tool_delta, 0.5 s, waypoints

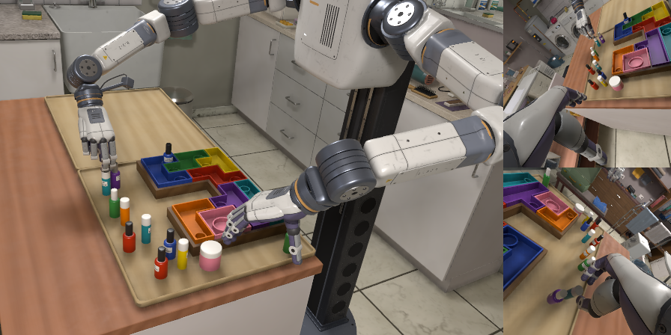R -293 614 1033, 0 100 0, 49 0 -87, 28, tips 15 26 124, 24 68 126, 6 68 126, -10 40 66, -22 39 60. L 87 516 646, 0 100 0, 89 0 -47, 96, tips 15 12 123, 21 -106 124, 4 -106 125, -13 -107 122, -28 -104 102. Base. Camera 715, 6 49 87, 99 -12 0

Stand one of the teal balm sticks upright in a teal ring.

R500500528500500500499t500500500i500500500m500500500r500500499l500500500 L500501500 B500500500
